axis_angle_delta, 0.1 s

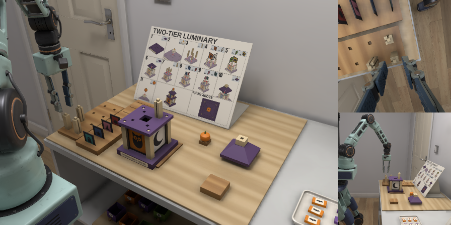R 393 321 925, 0 -1 -100, -100 0 0, 33. Base. Camera -156 -507 1447, 69 50 -53, 57 -82 -3

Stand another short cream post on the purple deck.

position: 0.0 -0.1 -0.7; rotation: 0.98 -0.21 0.06 0.6
base: 0.0 0.0 0.0
